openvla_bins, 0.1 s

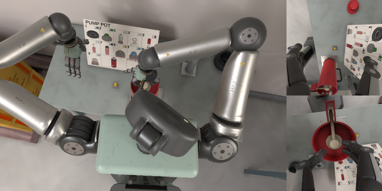R 11 -66 991, -3 28 96, -98 -22 4, 41, tips 0 -30 144, 23 28 146, 0 29 146, -23 102 129. L -293 -174 987, 0 29 96, 26 -92 28, 126, tips 0 87 137, 23 -86 139, 0 -86 139, -23 -86 139. Base. Camera 1225, 0 -30 -95

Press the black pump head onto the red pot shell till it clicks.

128 128 126 128 128 128 84 128 128 128 128 128 128 128 128 128 128 128 128 128 128 128 128 128 128 255 128 128 128 128 128 128 128 128 128 128 128 128 128 128 128
